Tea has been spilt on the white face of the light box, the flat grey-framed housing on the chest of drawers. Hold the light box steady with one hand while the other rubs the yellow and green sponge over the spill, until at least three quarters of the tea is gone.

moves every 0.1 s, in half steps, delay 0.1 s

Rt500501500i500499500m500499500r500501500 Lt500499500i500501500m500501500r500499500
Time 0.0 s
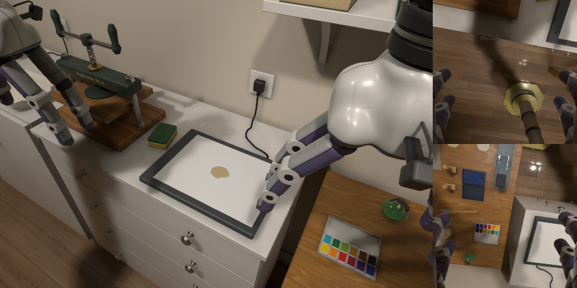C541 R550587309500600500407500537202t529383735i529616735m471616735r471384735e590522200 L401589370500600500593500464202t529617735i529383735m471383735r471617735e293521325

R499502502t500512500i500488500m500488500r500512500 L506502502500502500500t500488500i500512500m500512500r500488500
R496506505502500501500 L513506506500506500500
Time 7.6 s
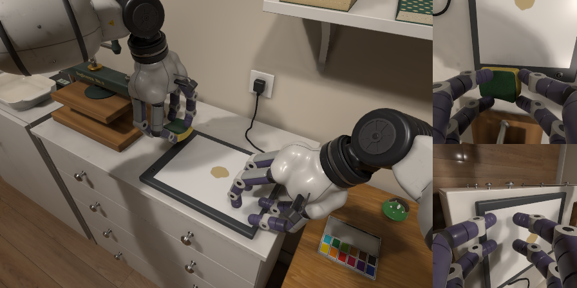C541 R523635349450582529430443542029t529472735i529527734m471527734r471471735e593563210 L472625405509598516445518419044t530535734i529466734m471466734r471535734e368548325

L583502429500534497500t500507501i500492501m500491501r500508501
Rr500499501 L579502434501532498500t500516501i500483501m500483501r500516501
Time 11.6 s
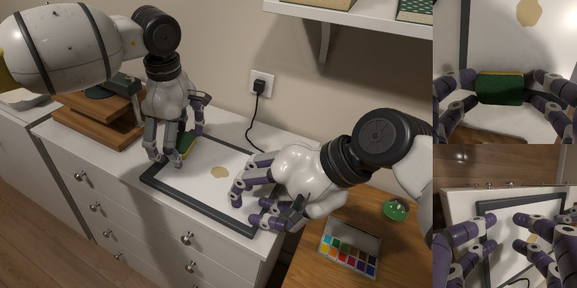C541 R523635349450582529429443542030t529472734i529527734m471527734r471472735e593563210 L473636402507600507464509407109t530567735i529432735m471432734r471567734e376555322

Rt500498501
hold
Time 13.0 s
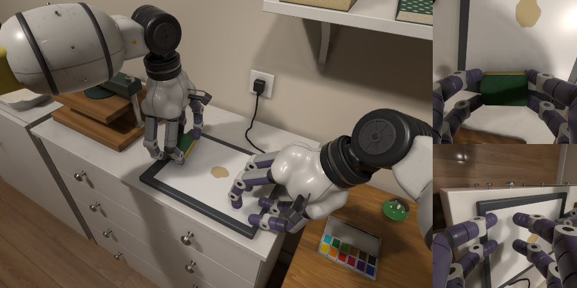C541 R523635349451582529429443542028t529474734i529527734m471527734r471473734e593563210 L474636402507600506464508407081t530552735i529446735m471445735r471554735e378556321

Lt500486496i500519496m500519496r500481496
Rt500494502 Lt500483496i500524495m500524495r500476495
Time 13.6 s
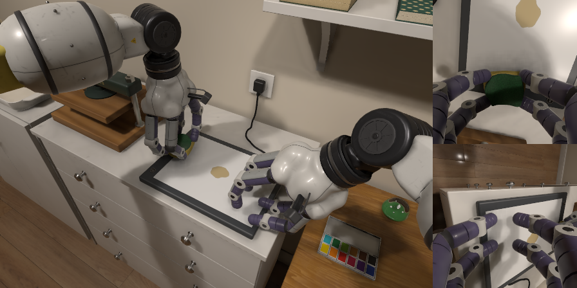C541 R523635349451582529429443542028t530474734i529527734m471527734r471473735e593563210 L474633402507600506464508407053t530539733i529460733m471459734r471540733e378555321

L523450483500506500500i500501500m500502500r500498500
Rt500493502 L545456465501516498500t500498500i500501500m500502500r500499500
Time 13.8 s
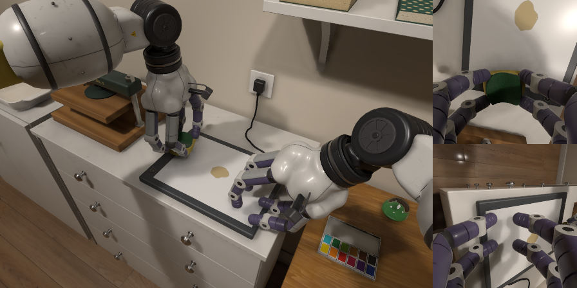C541 R523635349451582529429443542028t530474734i529527734m471527734r471472735e593563211 L477628400508600506461508408054t530539734i529459734m471458734r471541734e380552320

L565474451502526494500t500498500i500501500m500502500
Rt500493502 L574490443502532494500t500499500i500501500m500501500r500499500
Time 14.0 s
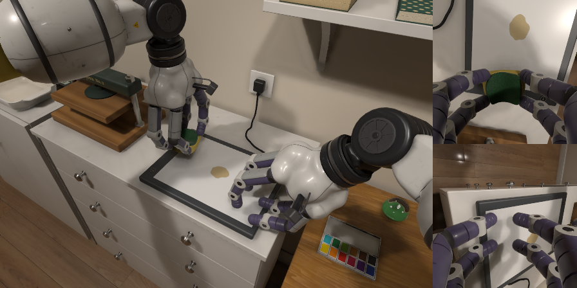C541 R523635349451582529429443542029t530473734i529527734m471527734r471472735e593563211 L482626396510599506454509412055t530539734i529459734m471457735r471542734e382551319

L568498448504534495500i500501500
L562502454502530494500i500501500r500499500
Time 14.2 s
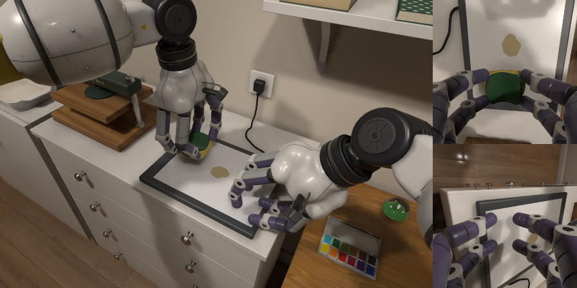C541 R523635349451582529429443542029t530473734i529527734m471527734r471472735e593563211 L490625390512599506443511418057t530540735i529458734m471456735r471543734e384551317

L555506458501526493500t500499500i500501500m500502500
Rt500492502 L550512461500522494500i500501500
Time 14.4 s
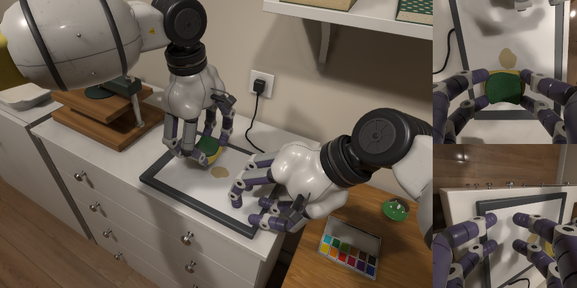C541 R523635349451582529429443542029t530473734i529527734m471527734r471472735e593563211 L496626385514599505436513424058t530540735i529457734m471456735r471544735e386551316

L541520469501516496500
L530528478500510497500m500502499
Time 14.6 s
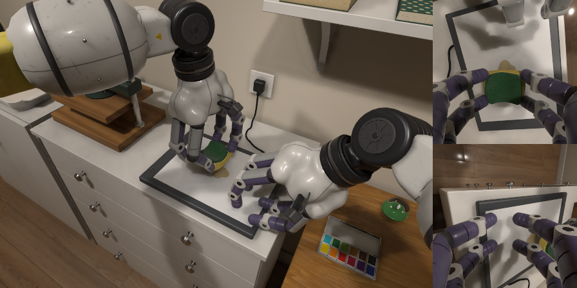C541 R523635349450582529429443542029t530473734i529527734m471527734r471472735e593563211 L500627382515599505431514429059t530541735i529456735m471455735r471544735e388552315

L518532489
L508526497
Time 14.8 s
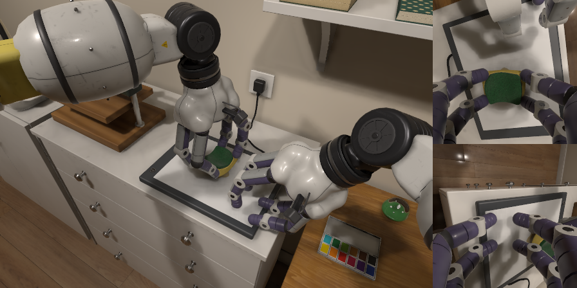C541 R523635349451582529429443542029t530473734i529527734m471527734r471472735e593563211 L502631380516599504430514430059t530541735i529456735m471454735r471544735e390554314

L503518500501500498500r500498500
hold
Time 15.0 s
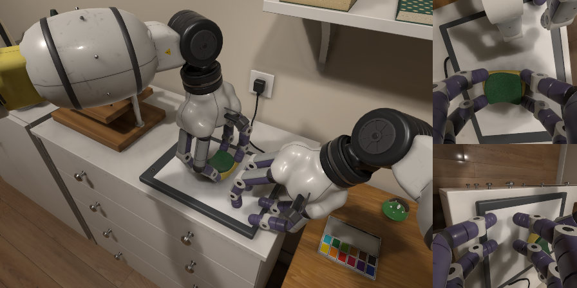C541 R523635349451582529429443542029t530473734i529527734m471527734r471472735e593563210 L503633380516599505430515430059t530541735i529456735m471454735r471544735e389555314

Rt500493503
hold
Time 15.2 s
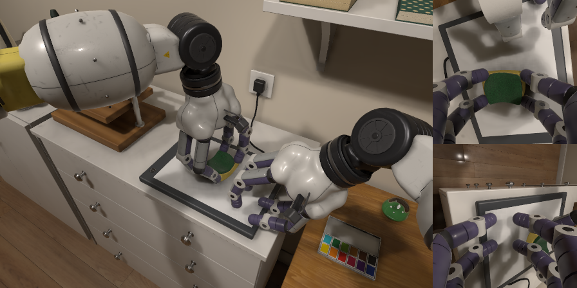C541 R523635349450582529429443542029t530473734i529527734m471527734r471472735e593563210 L503633380516599505430515430059t530541735i529456735m471454735r471545735e389555315

hold
L499502502
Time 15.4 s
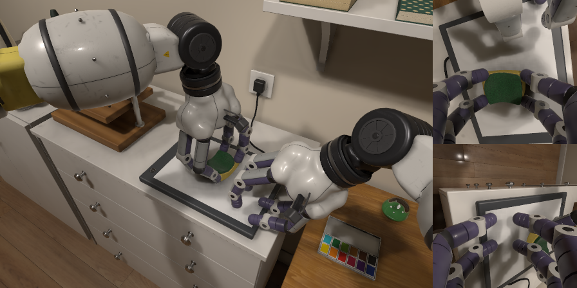C541 R523635349450582529429443542029t530473734i529527734m471527734r471472735e593563210 L503633380516599505430515430059t530541735i529456735m471454735r471545735e389555315

L493512508498500499500
L488522516
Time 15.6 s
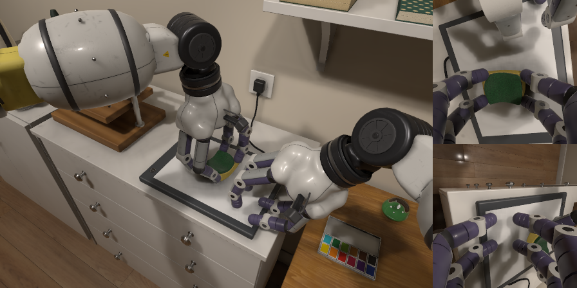C541 R523635349450582529429443542029t529473734i529527734m471527734r471472735e593563211 L502634381516599505430515430059t530541735i529456735m471454735r471545735e388556315

Rt500492502 L483520528
L484510534
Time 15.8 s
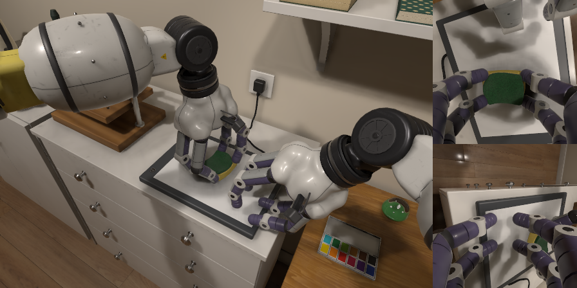C541 R523635349450582529429443542029t529473734i529527734m471527734r471472735e593563210 L501636383517598504430515430060t530541735i529455735m471453735r471545735e388557316

L481502518
L481502494
